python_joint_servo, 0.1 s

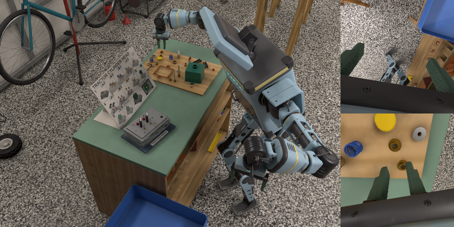R joints 99 99 -88 63 99 -79 -92, 262 -788 74, 0 1 -100, 82 -57 0, 30. L joints 96 87 -46 107 97 -114 65, 374 511 257, 0 0 -100, 70 -72 0, 110. Torso joints 426. Base. Camera 897 1117 1399, -24 -67 -70, -93 37 -4
right.servo_j([1.729, 1.727, -1.540, 1.098, 1.730, -1.383, -1.604])
right.gripper.move(0.030)
left.servo_j([1.671, 1.513, -0.804, 1.860, 1.685, -1.997, 1.137])
left.gripper.move(0.110)
torso.move(0.426)
base.move(0.000, 0.000, 0.000)

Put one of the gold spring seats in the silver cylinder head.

right.servo_j([1.707, 1.684, -1.580, 0.979, 1.774, -1.340, -1.767])
